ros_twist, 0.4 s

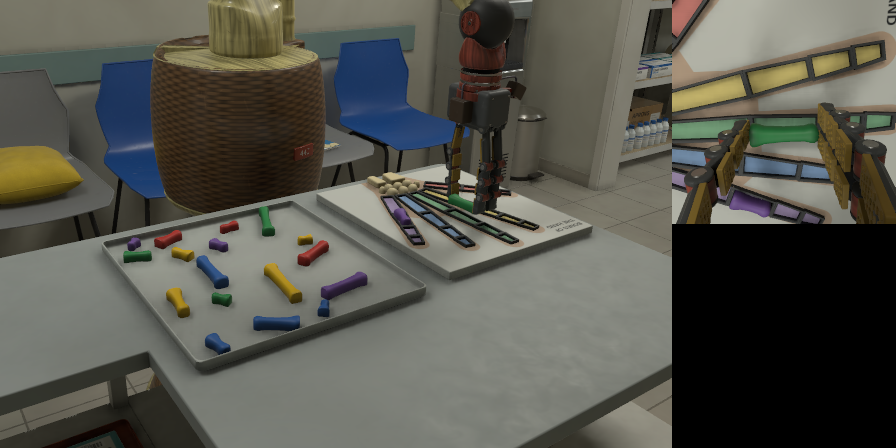R 649 -90 880, 1 0 -100, 96 -29 1, 61. Base. Camera 1136 -1063 1289, -57 72 -40, 78 63 2

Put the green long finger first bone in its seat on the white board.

twist: {linear: {x: 0.001, y: -0.006, z: -0.002}, angular: {x: 0.00, y: 0.00, z: 0.00}}
gripper: {position: 0.052}
cmd_vel: {linear: {x: 0.000, y: 0.000}, angular: {z: 0.000}}
